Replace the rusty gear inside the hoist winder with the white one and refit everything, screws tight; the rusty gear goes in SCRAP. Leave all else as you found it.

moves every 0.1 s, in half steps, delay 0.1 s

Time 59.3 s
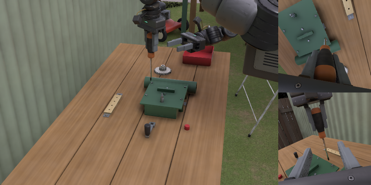C530 R535634579416500445445500584054e647604636 L513630561502600502445500584029e508536502

L494498480500610500500e513466496
L496498479500608500500
L496496479500608500500e506478494
L496498479500608500500e500488492
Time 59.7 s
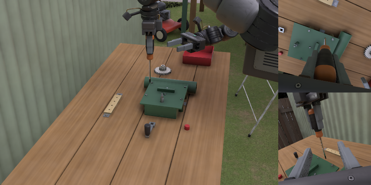C530 R535634579416500445445500584054e647604636 L512630556503600499522500597029e510529501

L493500479500608500500e497492492
L493500479500610500500e496492490
L494496480500612500500e496490490
L494498480500610500500e491494486
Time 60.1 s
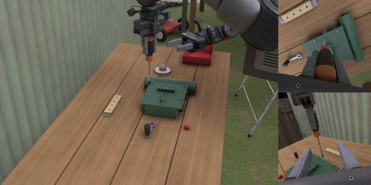C530 R535634579416500445445500584054e647604636 L511629552502600497585500552029e510527499

L494498480500608500500e494494489
L494498480499610501500e493496487
L494498480499610501500e490496485
L496498482499610499500e490494485
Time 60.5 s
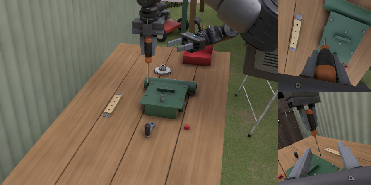C530 R535634579416500445445500584054e647605636 L510629548499600497599500485029e508525496

L496498482499610499500e489496483
L494498480500610500500e490494482
L494500480500608500500e486498477
L494498483500602500500e489496480
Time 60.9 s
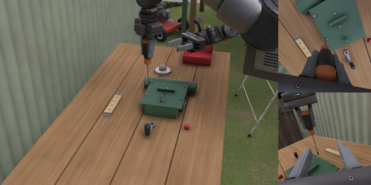C530 R535634579416500445445500584054e647604636 L508629544497600499549500413029e506524492

L496498484499584499500
L497498489499562499500
L500500494500534500500
hold
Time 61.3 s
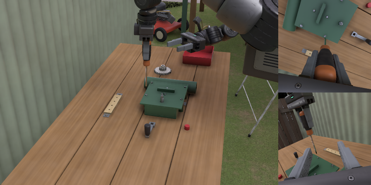C530 R535634579416500445445500584054e647604636 L507629541497600501489500401029e504523489

L500500500
hold
L500502500
L501514501
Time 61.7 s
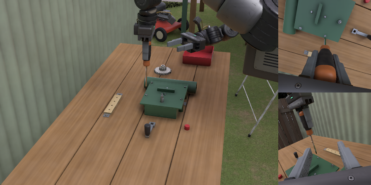C530 R535634579416500445445500584054e647604636 L507629541497600501484500401029e505523489

L500526503
L500528503
L500520500
L500514500
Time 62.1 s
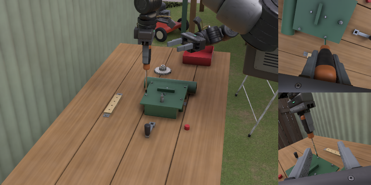C530 R535634579416500445445500584054e647604636 L507633541497600501484500401029e504526490

L501508499
hold
L500506500
hold
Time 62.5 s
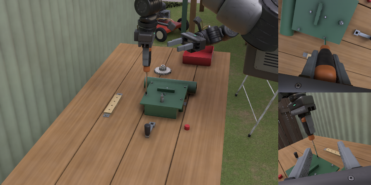C530 R535634578416500445445499584054e647604636 L508635541497600501484501401029e503527491

hold
L500506500500454500500
L500504500500408500500
L499504499500388500500
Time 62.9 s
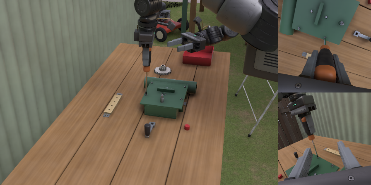C530 R535634579416500445445500584054e647605636 L507635541497600501487500401029e503528491

L499504499503384500500
L500504497503384500500
L501504499501384501500e487524496
L500504500500384500500
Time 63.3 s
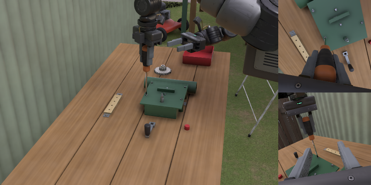C530 R535634579416500445445500584054e647605636 L507635541498600498570500429029e500533490

L500504500501384499500
L500502500503386500500
L503502500501384501500
L501502501503384500500e489524494
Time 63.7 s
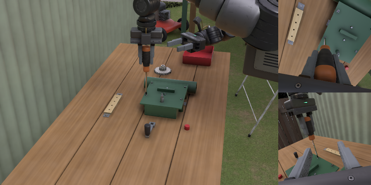C530 R535634579416500445445500584054e647605636 L508635541500600496600500495029e497538489

L501502501503386500500
L500502503501386499500e487518487
L500502503501386499500e491508489
L500502503503384500500
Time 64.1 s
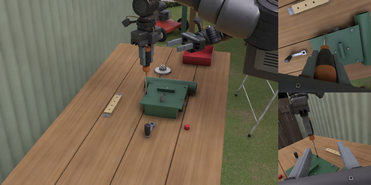C530 R535634579416500445445500584054e647604636 L508635541502600497563501577029e495543487

L501502501501384501500e493506490
L500502503501386501500e496502493
L500502503503386500500
L499502501503386500500e494506492
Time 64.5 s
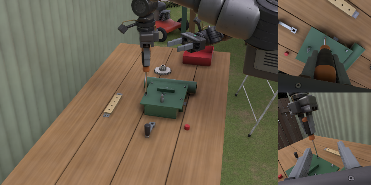C530 R535634578416500445445500584054e647604636 L508635541503600499484501599029e494544486

L499502501503386500500e497500494
L499502501501386501500e497500494
L500502503501386501500e499496496
L499502501501386501500
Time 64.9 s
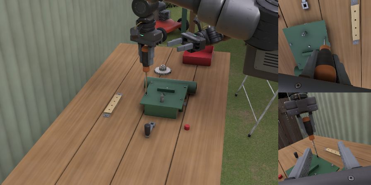C530 R535634578416500445445500584054e647605636 L508635541502600502416501555029e493544484

L499502501501386501500e501496501
L497502500503384500500e501496501
L497500500503396500500
L499494501
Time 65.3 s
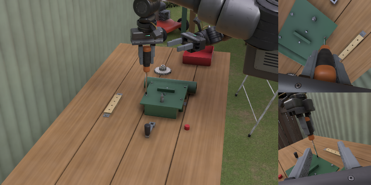C530 R535634579416500445445500584054e647604636 L508635541500600503403500474029e493544485

L499488501500504500500
L499490501500560500500
L501494499500596500500e507478501
L503498500500610500500
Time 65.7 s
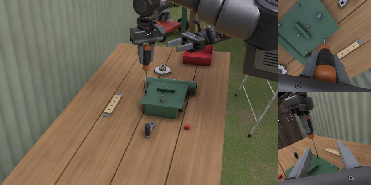C530 R535634579416500445445500584054e647604636 L507634542500600503405500469029e493543484

L501498499500614500500
L501500499500616500500
L501500499500614500500
L501500499499614501500
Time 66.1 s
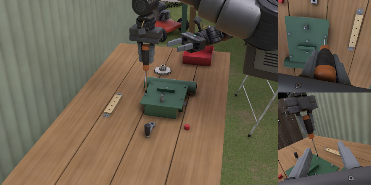C530 R535634579416500445445500584054e647604636 L508633541502600503412501548029e495539484

L500498500499614501500
L500498500500614500500e516474510
L499498499500614500500
L500500497500614500500
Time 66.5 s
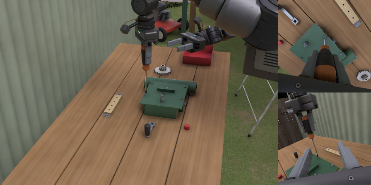C530 R535634579416500445445500584054e647604636 L508633541503600500467501594029e497535487

L500500497500616500500
L501500499500614500500e521472515
L500498500500614500500e517482514
L500498500500614500500
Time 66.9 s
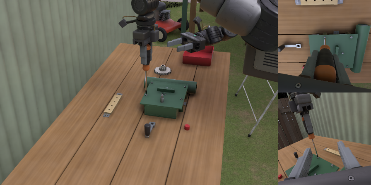C530 R535634579416500445445500584054e647604636 L508634541502600498557500582029e501530489

L499500499500614500500e504498504
L499498499500614500500
L499500499499614499500e503500503
L500498500500614500500e501500501
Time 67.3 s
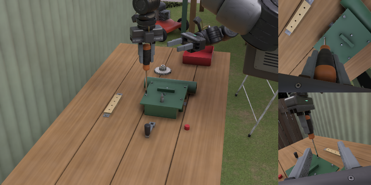C530 R535634579416500445445500584054e647604636 L508634541500600497599500513029e503528491

L500500500500614500500e499502499
L500500500500616500500e500498500
L500502500500608500500e500500500
L500506500500566500500
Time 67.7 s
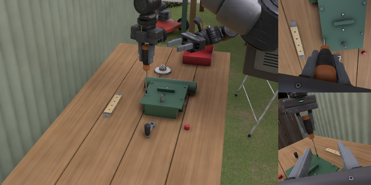C530 R535634579416500445445500584054e647604636 L507634541498600498576500435029e503528491

L500512500500526500500
hold
L500504500500500500500
hold
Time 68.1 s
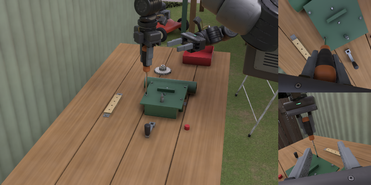C530 R535634579416500445445500584054e647604636 L507635541497600499553500415029e503529491

hold
L500502500500452500500
L500502500500406500500
L500502500501386499500
